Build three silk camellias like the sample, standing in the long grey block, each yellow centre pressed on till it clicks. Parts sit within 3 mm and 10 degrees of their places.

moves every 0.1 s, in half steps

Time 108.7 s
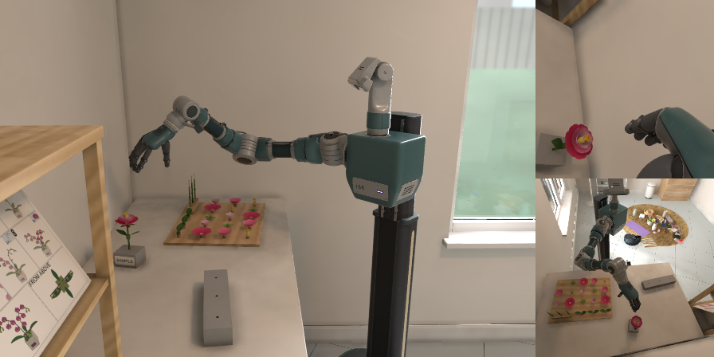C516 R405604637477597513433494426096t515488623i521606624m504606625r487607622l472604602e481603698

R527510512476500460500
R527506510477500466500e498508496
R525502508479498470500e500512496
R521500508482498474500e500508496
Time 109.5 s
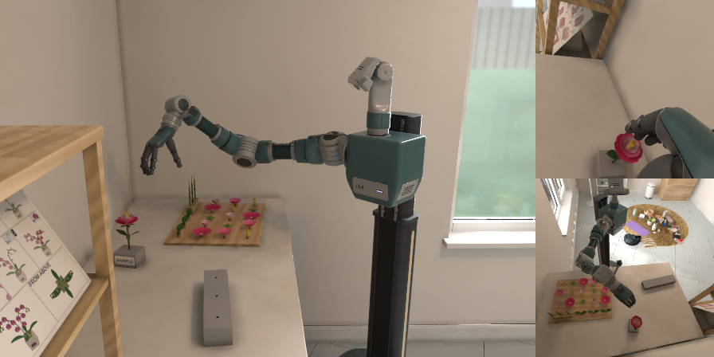C516 R414606639514598487434500425096t515488623i521606624m504606625r487607622l472604602e481605697

R506498503498500496500
hold
hold
hold
hold
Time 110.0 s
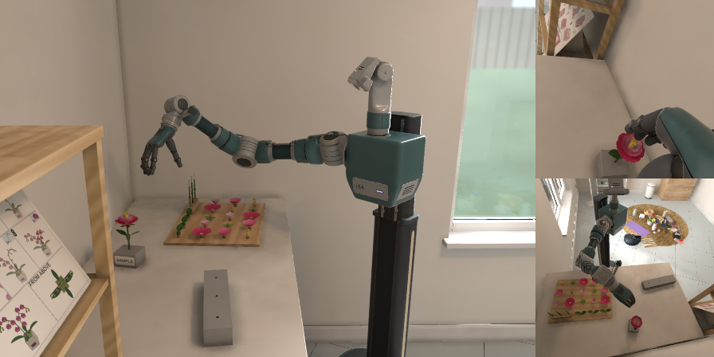C516 R414606640515598487434500425096t515488623i521606624m504606625r487607622l472604602e481605697

R508498499
hold
hold
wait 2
Ri499500500m500487500r500495501
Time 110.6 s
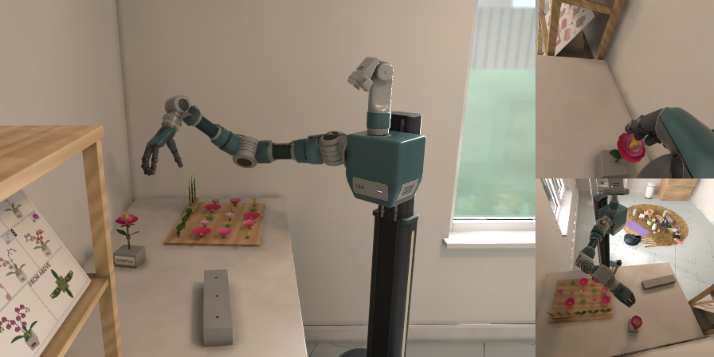C516 R415606640515598487434500425096t515488623i521606624m504606625r487607622l472604602e481605698

Ri496500500m500461491r500472499l501485506
Ri495500500m501444468r501440477l505454502
R504498498i495500500m502454454r502441452l507437478
Rm502477460r505466447l506453454
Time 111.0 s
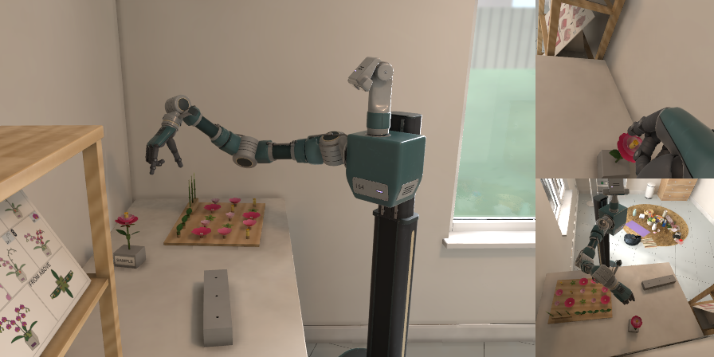C516 R415606639515598487434500425073t515488623i516605624m505546587r490542588l477546594e481605698

Rm501494479r503492468l504481457
Rr500500489l500500479
Rr500500497l500502495
Rl501500498
Rl501500498
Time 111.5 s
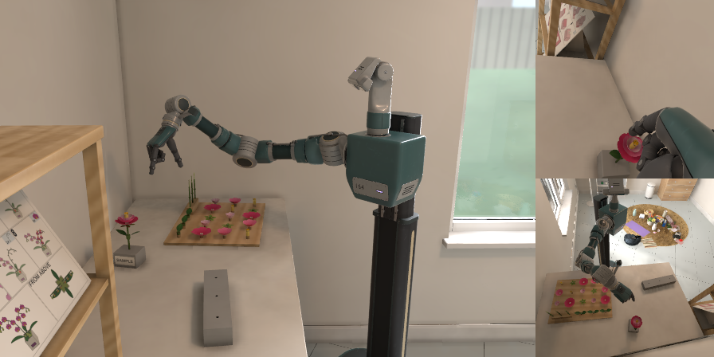C516 R415606639515598487434500425072t515488623i515605624m506544575r490540566l479539561e481605698

R504494500
R504484500e500488498
R504470500e500472498
R504456500e500456500
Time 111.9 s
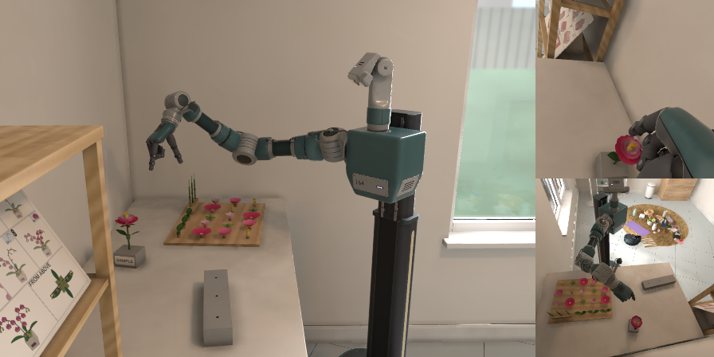C516 R415601639515598487434500425072t515488623i515605624m506544575r491540566l479539560e481602697

R504446500e498452496
R504442500e497452494
R504454498e497460494
R502464500e500466498
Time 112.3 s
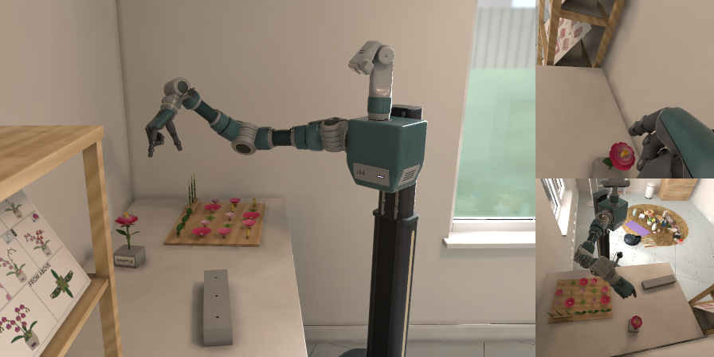C516 R415590639515598487434500425072t515488623i515605624m506544575r491540566l479539560e480592697

R502464500e500462500
R504458500e500460500
R506460501e500464498
R504466498e502464500
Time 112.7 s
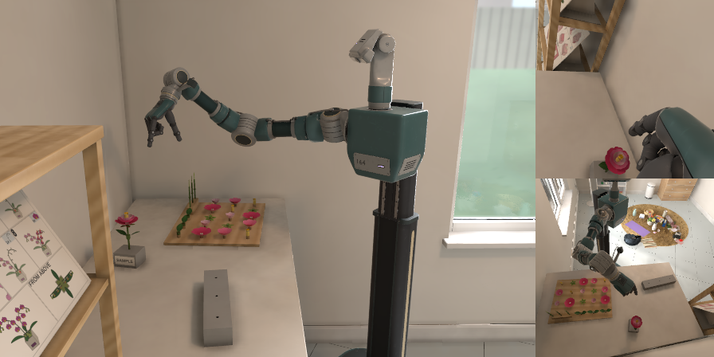C516 R415582640515598487434500425072t515488623i515605624m506544575r491540566l479539560e480584697

R504474498e504468504
R504486500e502484502
Re500500498
hold
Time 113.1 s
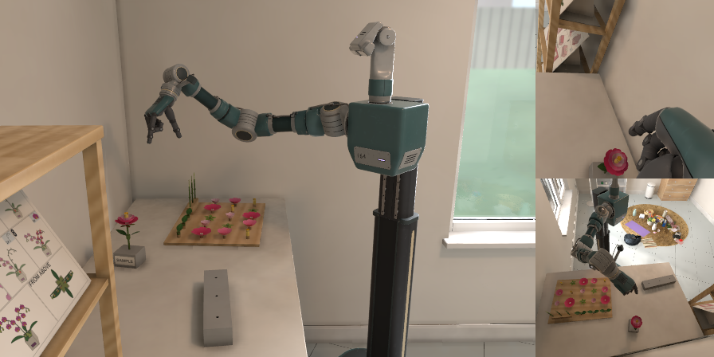C516 R415580639515598487434500425072t515488623i515605624m506544575r491540566l479539560e481580697

hold
hold
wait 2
R504506518500502500500t500502501i500492502
R506514541500506500500t500507502i500487502
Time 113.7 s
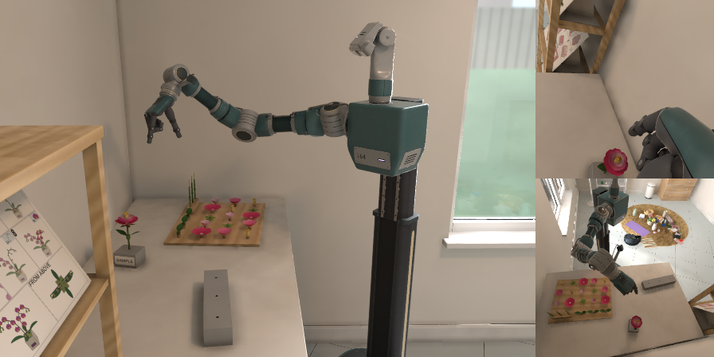C516 R415581641515598487434501425070t515488623i515604624m506544575r491540566l479539560e481580698

R508524567500510500500t500512501i500484501
R509532583500514500500t500513501i500488500e548480589
R510534591500518500500t500510500i500490500e566442608
R510534591500518500500i500488500e581396606
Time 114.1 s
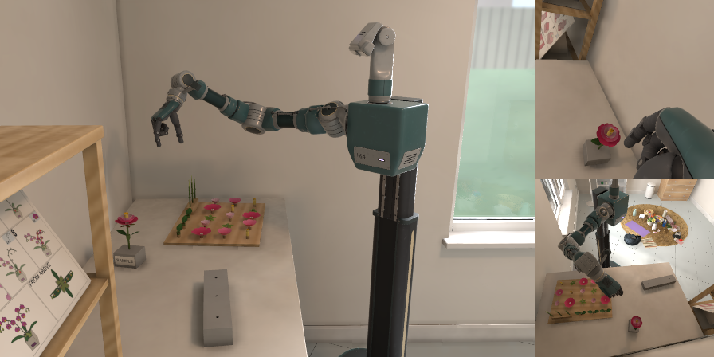C516 R415588658514598486426501433047t515503626i515586625m506544575r491540566l479539560e492574718

R510534591498522500500t500503498i500488500e581376582
R509536597498526500500t500508499i500489500
R507538603498528500500t500511500i500489500
R507540603500530500500t500512500i500494500
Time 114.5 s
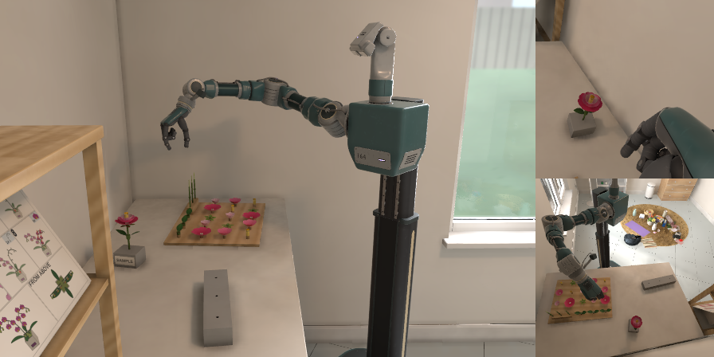C516 R417596679511598483415500447032t515510624i515572626m506544575r491540566l479539560e508551731

R507540601500530500500t500511500i500494500
R509538599500530500500t500510500i500497500
R509538599500530500500i500498500
R509538599500530500500t500506499i501492498m500500499r500501499l500500499
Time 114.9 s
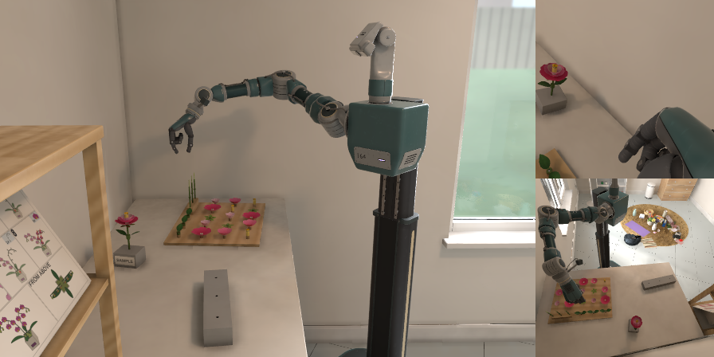C516 R417605701507598481406500467017t515523624i515567626m506544575r491540566l479539560e517546736

R507538599502530500500t500501500i500499500r500501500
R507538597502530500500t500501500i500499500
R507538597500528500500t501509498i501493498m500500499r499500499l500500499
R507538597500528500500t500503500i500502500m500500501r499500500l500500501
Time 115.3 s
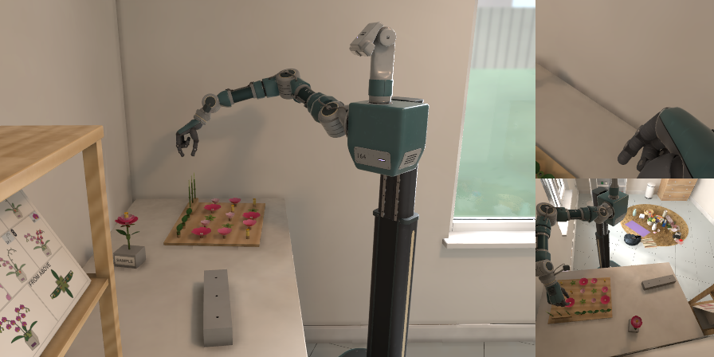C516 R418613723502598479401500489011t515526624i516563625m506544574r490541566l479539559e522546739

R507540597502526500500m500500501l500500501e500514504
R507538597502524500500i499506501r500500501e496520504
R507538597502524500500e491532505
R507540595500522500500e488538503
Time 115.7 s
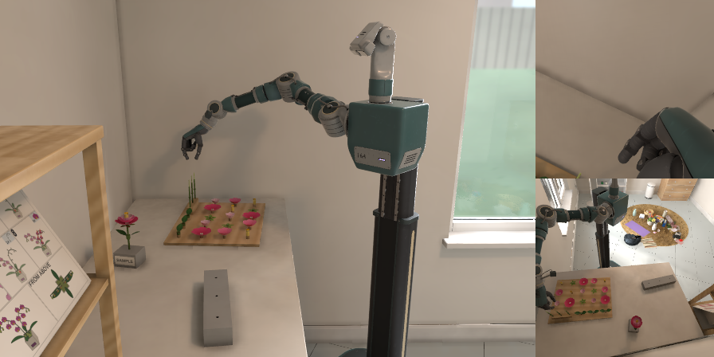C516 R419622745499598480400500508012t515528624i516566625m506544575r490540566l479539560e523549740

R506540591500518500500e482550502
R505542581502514500500e484558501
R505542553502510500500e486556501
R504538522e488544497
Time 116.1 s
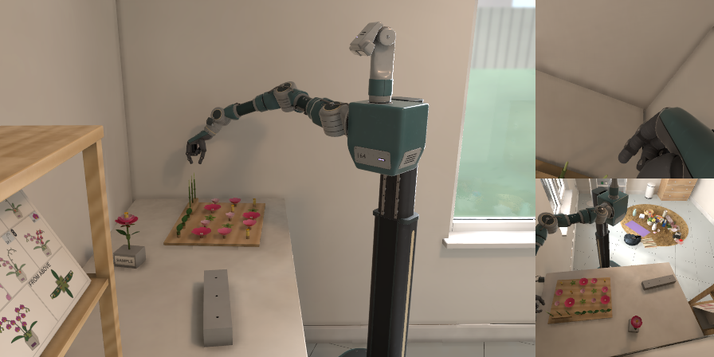C516 R420631762496598480402500519012t515528624i516566625m506544575r490540566l479539560e521560741

R504522504502502500500e488526497
R502506498
hold
hold
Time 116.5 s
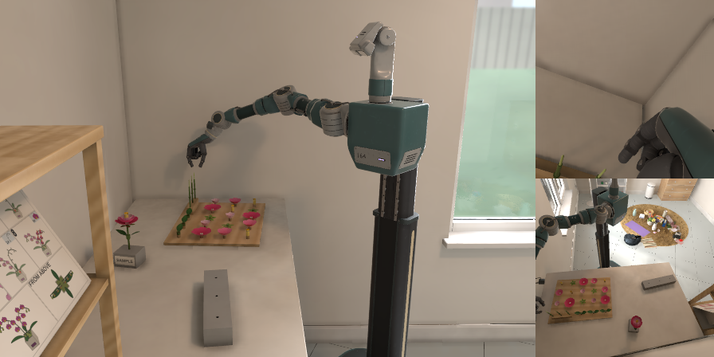C516 R420634763496598480402500519012t515528624i516566625m506544575r490540566l479539560e520562741

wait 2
R501498494
hold
R501498494
hold
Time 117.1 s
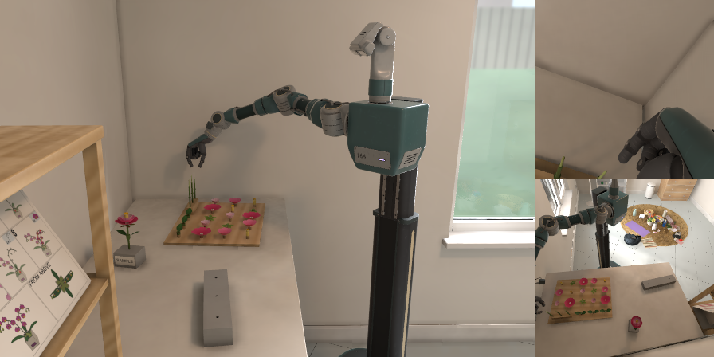C516 R420634763496598480402500519012t515528624i516566625m506544575r490540566l479539560e520562741

hold
R497514492t500502500i500499500
R491532487t500503500i500498500
R491554487t501511498i501491498m500500498r500500498l500500498
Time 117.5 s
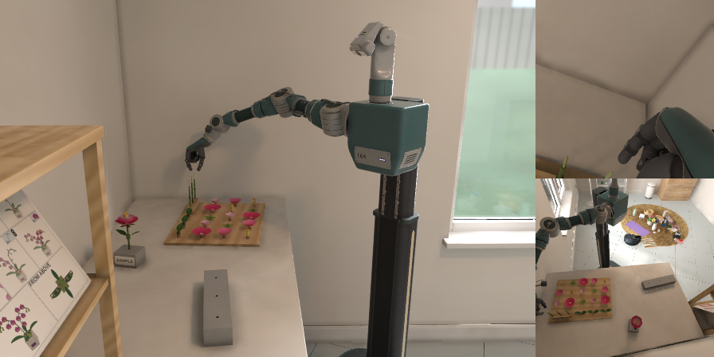C516 R418639762496598480402500519009t515530624i516564625m506544574r490540566l479539560e518564740

R497570492502502500500t500502500i500499500m500500499r500500499l501500500
R501566494t500508498i500493498m500500498r500500498l500500499
R502552496t499495501i499504501m500500501r500500501l500500501e483552488
R504536496e489546493
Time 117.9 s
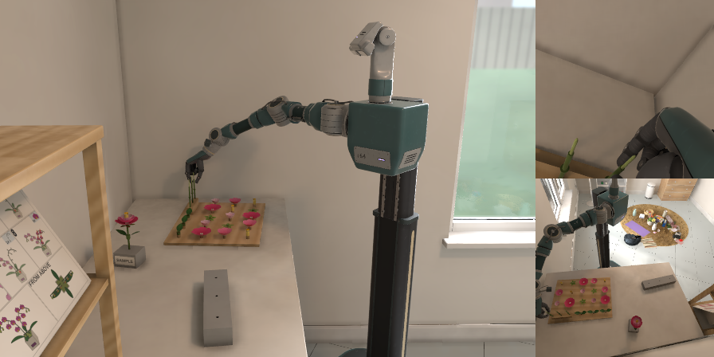C516 R417653761496598481402500520003t515534624i516561624m506544573r490540565l478539559e514572738

R507524495e489528493
R507510495e488516495
hold
hold
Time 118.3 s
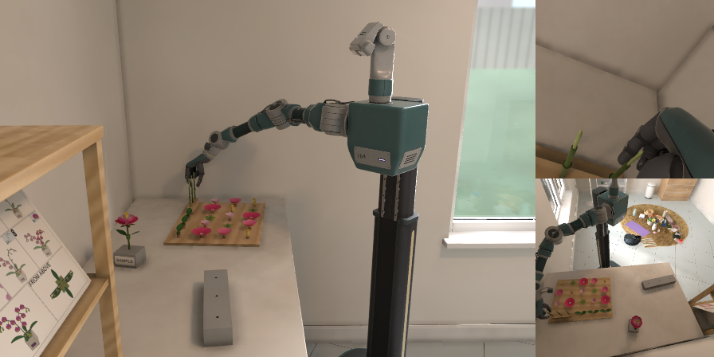C516 R417655761496598481402500520008t515530624i515563625m506544574r490540566l478539560e514575737

hold
hold
hold
R509494495
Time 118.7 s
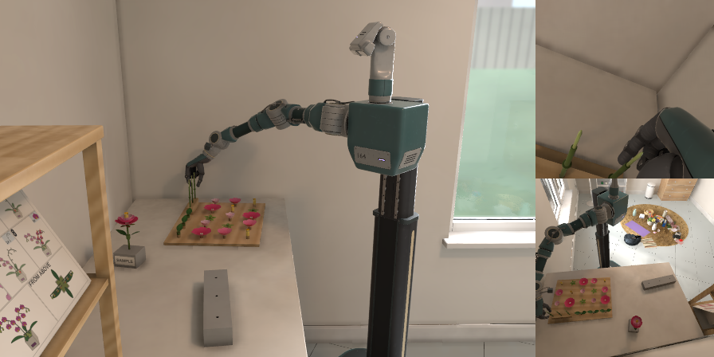C516 R417655761496598481402500520009t515530624i515563625m506544574r490540566l478539560e514575737

hold
hold
hold
hold
R505496494
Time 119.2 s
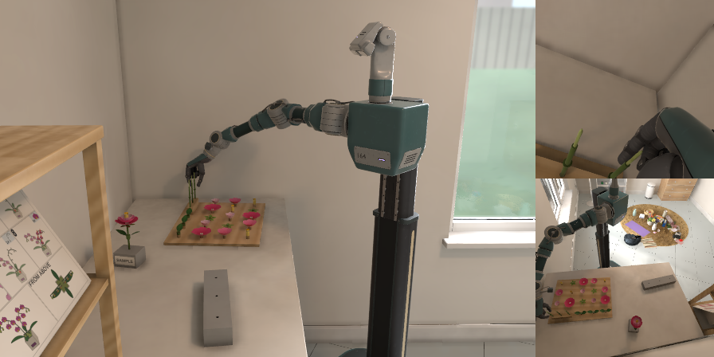C516 R418655761496598481402500520009t515530624i515563625m506544574r490540566l478539560e515575738

R503494492
hold
R505496494
hold
hold
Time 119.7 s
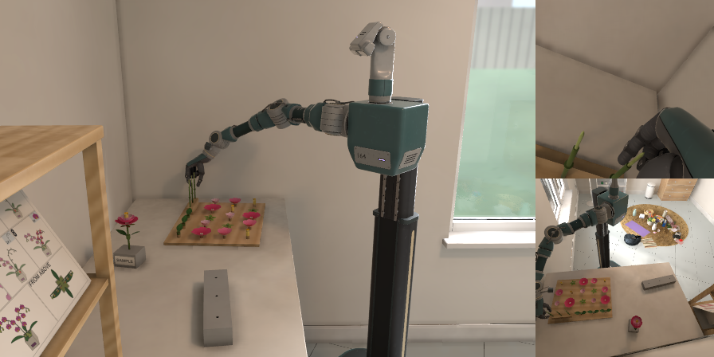C516 R417655761496598481402500520009t515530624i515563625m506544574r490540566l478539560e514575738

Rt500505500i500496500
hold
Rt500505500i500496500
Rt500505500i500496500
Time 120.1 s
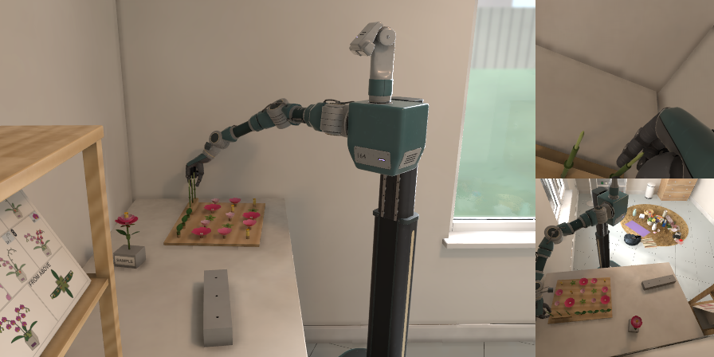C516 R417655761496598481402500520002t515535624i516560625m506544574r490540566l478539560e514575738

Rt500504500i500496500
Rt500504500i501496500
Rt500504500i501495500
Rt500501500i500499500
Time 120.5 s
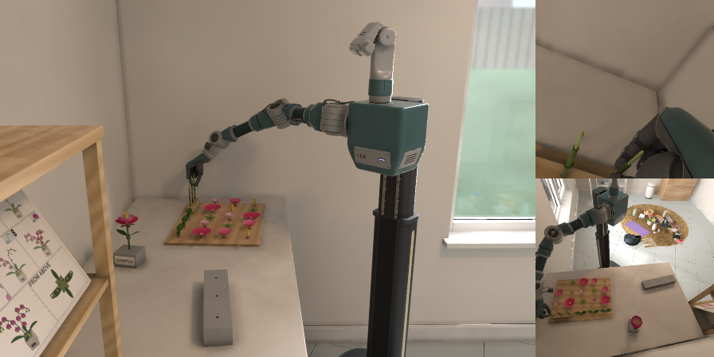C516 R417655761496598481402500520000t515538625i516556626m506544574r490540566l478539560e514575738

Rt500505498i500495498m500500499r500500499l501500499
Rt501509496i501492496m500500497r500500497l501500497
Rt501511496i502489496
Ri502490496m500500497r500500497
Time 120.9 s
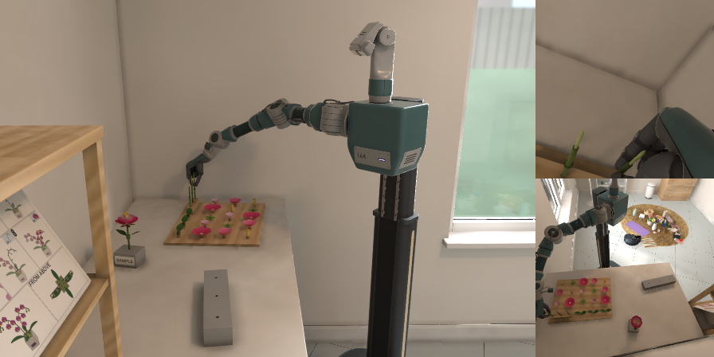C516 R417655761496598481402500520000t515539624i516555625m506544572r490540563l479539557e514575738

Rm500500497r500500497l501500498
Rm500500497l501500498
Rt502509497i501493497m500500497r500500497l500500498
Rt501505499i500496499m500500497r500500497l500500498
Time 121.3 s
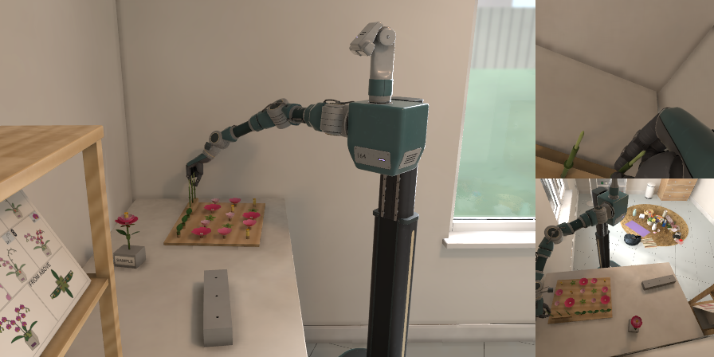C516 R417655761496598481402500520000t515539624i517555625m506544568r490540560l479540555e514575738

Rt501504499i500497499m500500497r500501498
R504486496l500501499
R504468496r500502500
R507444495502500498500m500500501
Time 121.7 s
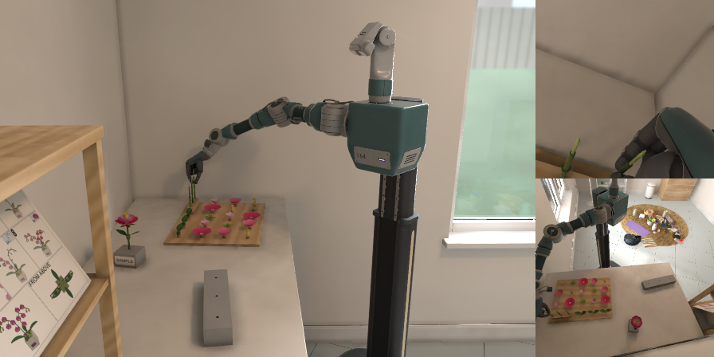C516 R417651761496598482402500520000t515539624i516556625m506544566r490541559l478540553e515573738

R507418495504498498500
R505402494
R503396494504500498500t501505498i501495498
R505396492506500499500t501506498i501494498m500500499r500500499
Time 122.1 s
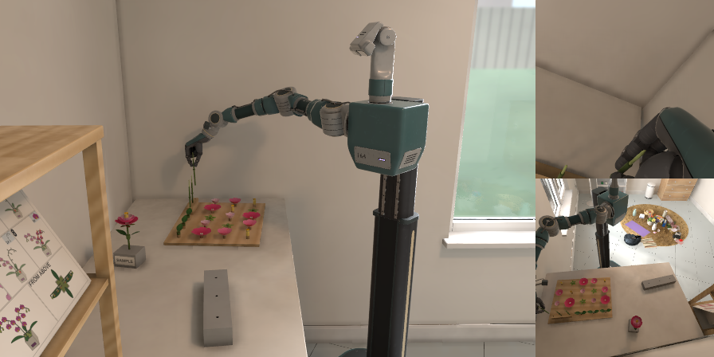C516 R418630761497599485402500520000t515539624i516556625m506544567r490542559l479540553e520563741

R509396487506500499500t501507498i501492498m500500498l500501499
R519402472506500499500t501509497i501492497m500500497r499501498l500501498
R530414453506500499500t502510497i502491497e537454507
R542434436506500499500i502490496m500501498r500501498
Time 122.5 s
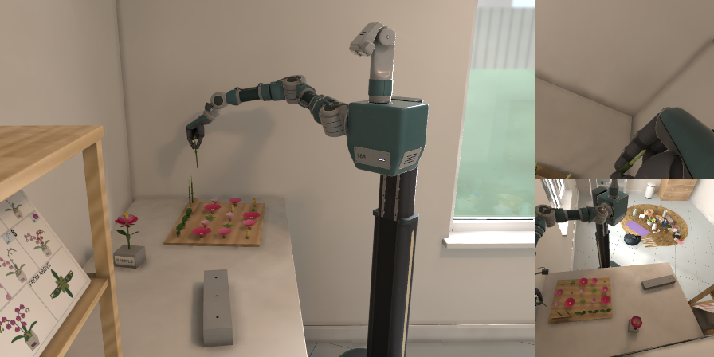C516 R423611754498599490402500520000t515540624i517555625m507544564r490543557l478541552e529551743

R551456422506500499500
R556474415506500499500
R556484411506500497500
R556490411506500497500
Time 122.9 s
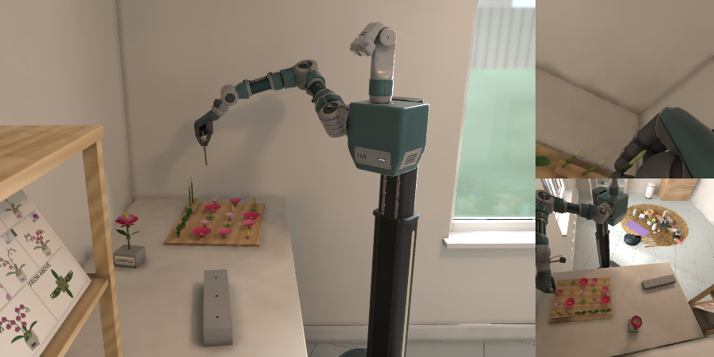C516 R435605736499600496402500520000t516539624i517555625m507545563r490543556l478541551e539537742

R556492411504500498500
R556492413504500498500
R556492419
R546494432502500498500
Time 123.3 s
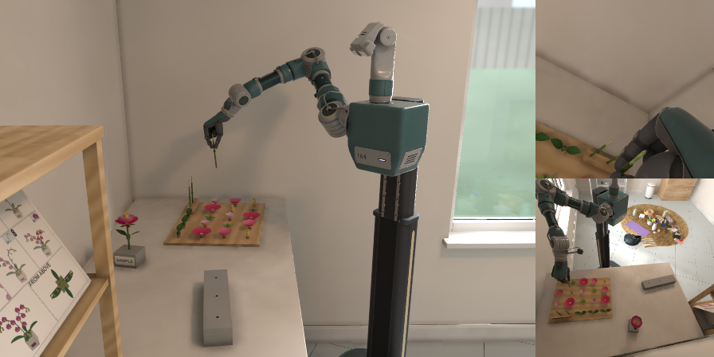C516 R446603718499600499402500520000t516539624i517555625m507545563r490543556l478541551e545526737

R533496449
R519498468
R509498487500500498500t501508497i500493497
Rt501505498i500496499
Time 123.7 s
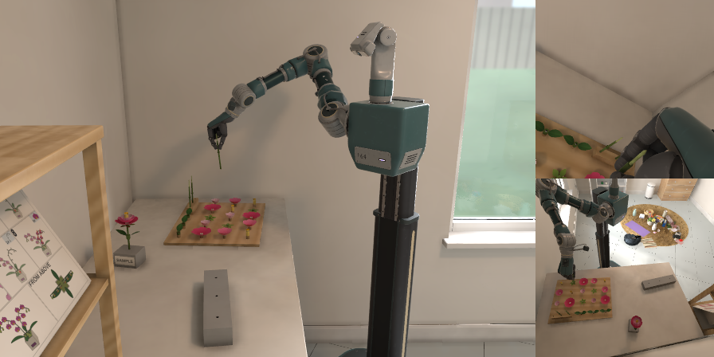C516 R450603713500600500402500520000t516539624i516555625m507545563r490543556l478541551e547523736

Rt501504499i500497499m500499501r500499501l500500501
Rm500499502r500499502
Rm500499503l501499502
R500500498r500500502
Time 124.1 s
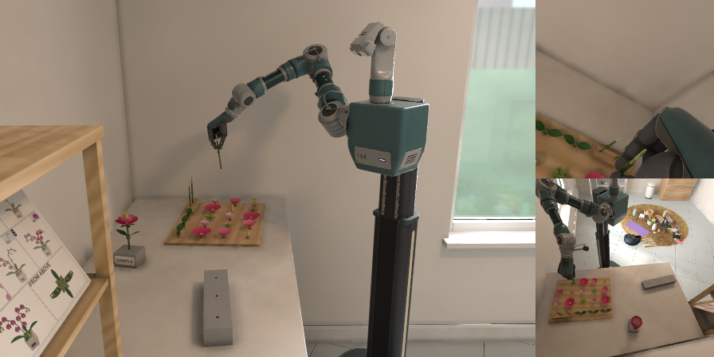C516 R450603713500600500402500520000t516539624i516556625m507544565r490542558l478541553e547523736

R498502498
R498504500
hold
hold
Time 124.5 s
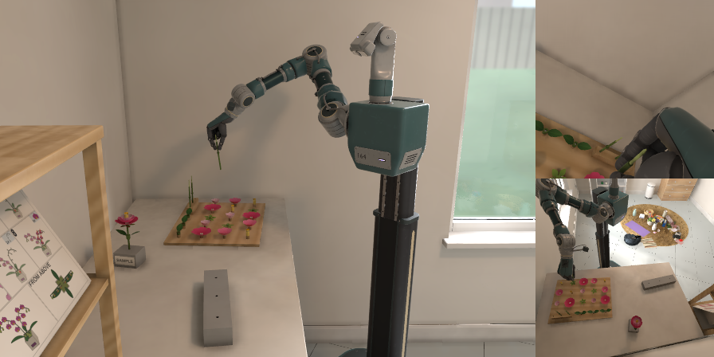C516 R449603713501600500402501520000t516539624i516556625m507544566r490542559l479540553e546523736

hold
R500498496500498500500
R495498491500496500500
R487498483500492500500e483516509
R478498472500486500500e475526512
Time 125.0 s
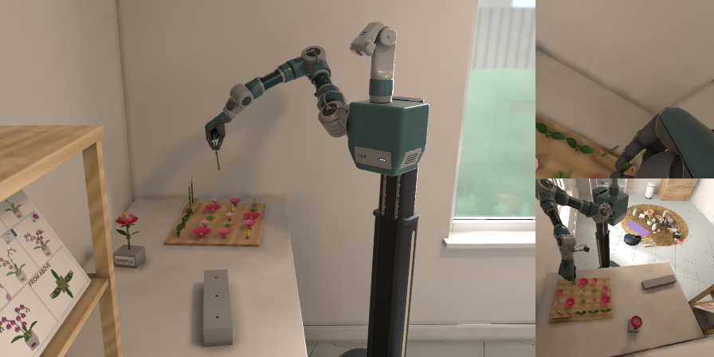C516 R447603711501600500401501515000t516539624i516556625m507544566r490542559l479540553e545524737

R469496461500480500500e467532511
R462494450500476500500e457538510
R455492440500472502500e447544509
R452492429500466502500e439548505
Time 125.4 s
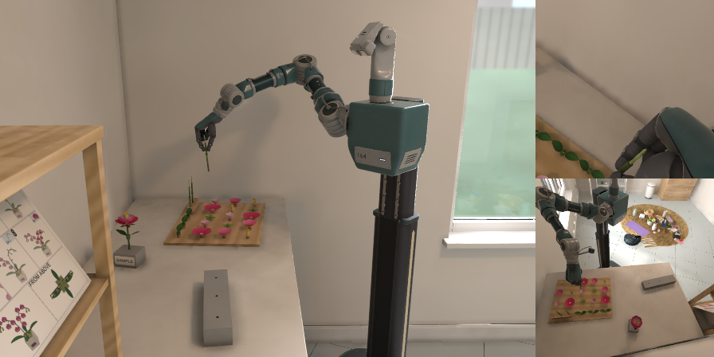C516 R438602700500600500400500496000t516539624i516556625m507544566r490542559l479540553e537532739

R451488421502462502500e432554500
R450484413502460500500e424558493
R450482405500460500500e419560485
R455482402500458502500
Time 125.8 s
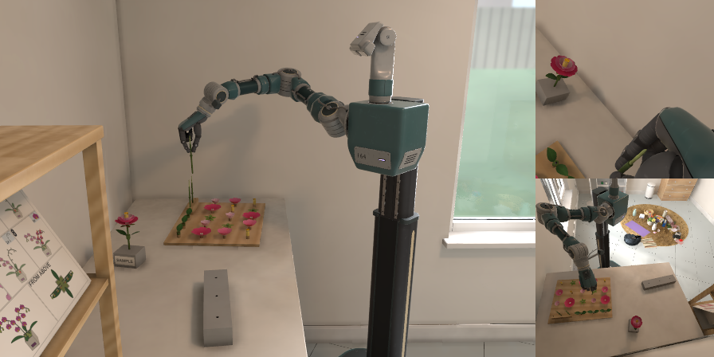C516 R427599681500600501406501467000t516539624i516556625m507544566r490542559l479540553e521544737

R461480398500456502500t500504499m500500501
R467480401500456502500
R474482411500458500500e426566455
R483486426500462500500e440564456
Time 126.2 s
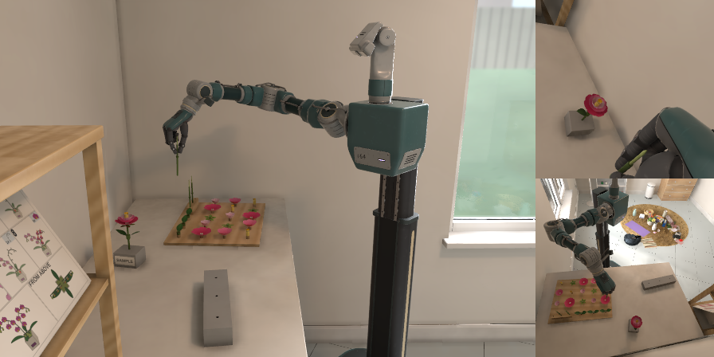C516 R420595661500600501421501438000t516539624i516556625m507544567r490542559l479540553e503558729

R491494441498468502500e449566459
R494496451498472502500e456572456
R498498460500474502500e460578450
R501504464500476502500e463582446
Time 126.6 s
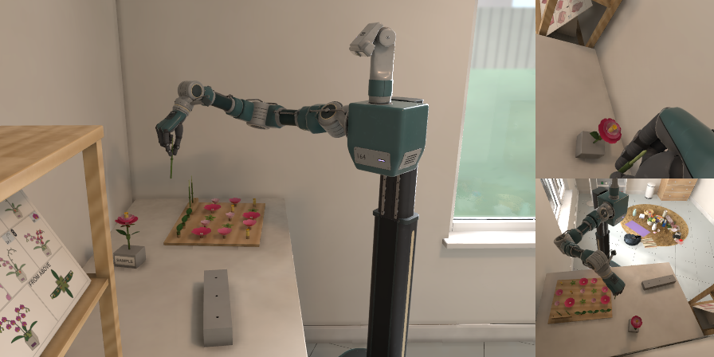C516 R418595650500600500436500423000t516539624i516556625m507544567r490542559l479540553e493574719

R503512468500476500500e471578445
R505510470500476500500e473564443
R507512470500476500500e477558442
R508516473500476500500e483552446
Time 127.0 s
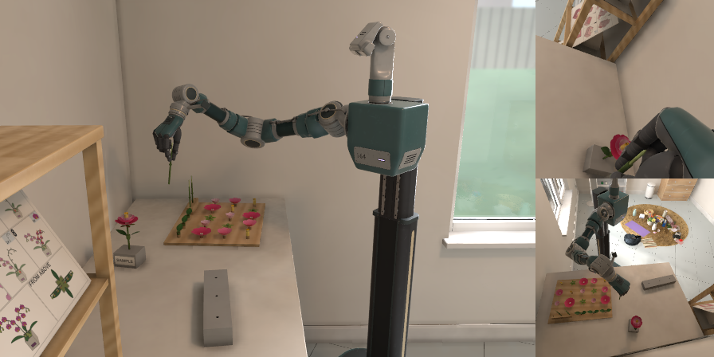C516 R419599644500600499451500413000t516539624i516556625m507544567r490542559l479540553e488589707

R510520477502478500500e488544453
R510516481502482502500e491534461
R509514485500486502500e495526469
R509510489500490500500e496518478
